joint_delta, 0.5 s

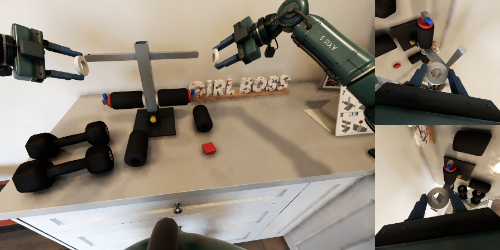R joints 87 44 -60 75 -76 66 103, 629 -175 290, 46 68 -57, -77 -1 -64, 52. L joints 80 60 -55 90 -72 59 95, 584 245 293, 56 -68 -48, 65 0 76, 53. Torso joints 420. Base. Head -7 40. Camera 114 -10 444, 76 -9 -64, -12 -99 0

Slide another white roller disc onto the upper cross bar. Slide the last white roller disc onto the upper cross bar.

R523399489360489497453490 L531387504225517572327490
